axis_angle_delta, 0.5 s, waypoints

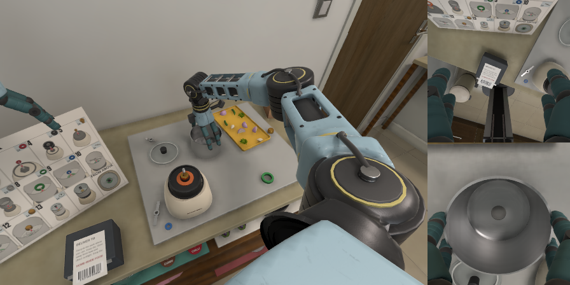R 534 -461 92, -3 -10 -99, -96 27 0, 112, tips 19 -68 129, 19 67 129, -19 66 130, -19 -67 130. L 578 0 381, 0 0 -100, 0 -100 0, 112, tips 19 66 131, 19 -66 131, -19 -66 131, -19 66 131. Base. Head -46 46. Camera 110 -61 657, 47 -50 -72, -72 -69 0

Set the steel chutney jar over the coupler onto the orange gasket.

right position: 0.0 0.0 1.0; gripper: 10.1; thumb: 0.0 2.6 0.6; index: 0.0 -3.9 0.6; middle: 0.0 -4.1 0.6; ring: 0.0 4.1 0.6
left position: 0.0 0.0 0.0
base: 0.0 0.0 0.0
